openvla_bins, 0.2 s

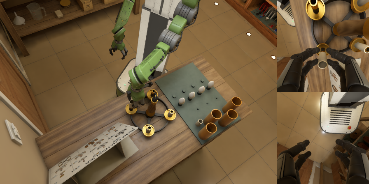R -152 -287 1655, -9 47 88, 92 38 -11, 70, tips 18 -43 147, 18 43 147, -18 43 147, -18 -43 147. L -19 50 1167, -8 48 88, 46 80 -39, 16, tips 18 16 147, 18 -16 146, -18 -18 147, -18 18 147. Base. Camera 2029, 8 -47 -88

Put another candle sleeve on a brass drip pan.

128 128 128 128 128 128 142 128 128 128 128 128 128 128 128 128 128 128 128 128 129 129 128 128 128 32 128 128 128 128 128 128 128 129 127 128 127 127 128 128 128
